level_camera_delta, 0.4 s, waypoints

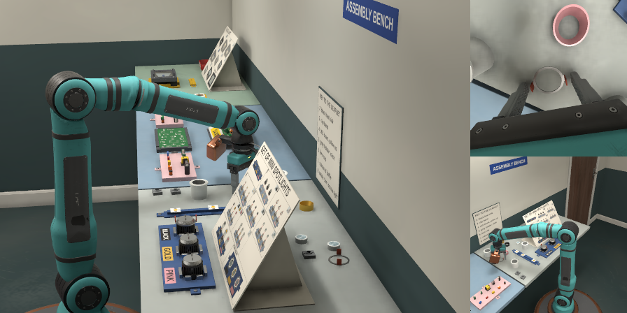R 19 841 2135, 0 100 0, -60 0 -80, 76. Base. Camera 858, 0 33 95, 100 1 0

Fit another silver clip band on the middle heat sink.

R499500500500500500475 B500500500
